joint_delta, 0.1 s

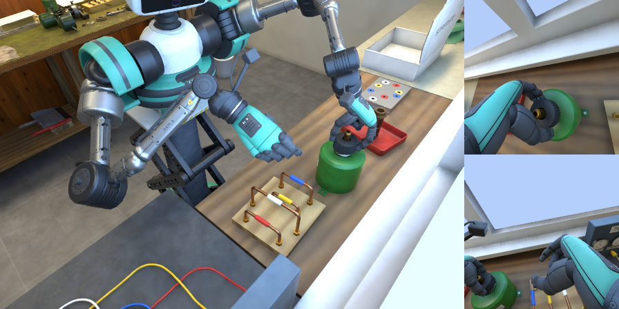R joints 64 40 -40 125 41 -85 99, 532 -59 1097, 29 64 -71, 91 -41 1, 17, tips 15 24 124, 15 70 125, 6 44 74, -10 40 66, -21 39 59. L joints 124 31 -116 88 90 -78 86, 572 136 999, -22 -13 -97, -81 -52 25, 53, tips 13 -12 124, 23 -81 125, 6 -80 125, -10 -42 56, -22 -41 51. Torso joints 237. Base. Camera 796 -479 1544, -53 49 -69, 71 70 -6

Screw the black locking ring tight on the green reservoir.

R498502501501501502499499t500500500i500500500m500500500r500500500l500500500 L473549540514504583195484t504469494i499516498m500517496r499498499l500499499 B500500500
